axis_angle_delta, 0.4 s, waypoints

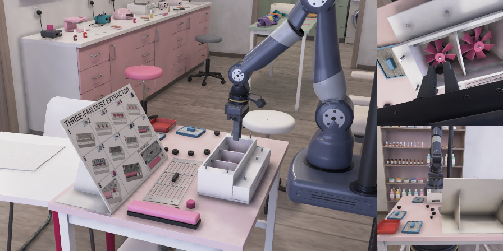R 369 11 116, 0 0 -100, 0 100 0, 15. Base. Camera -3 1469 718, 33 -87 -35, -93 -36 2

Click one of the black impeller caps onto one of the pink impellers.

position: 0.0 0.0 -0.5; rotation: -0.29 0.00 0.96 0.5; gripper: 0.8
base: 0.0 0.0 0.0
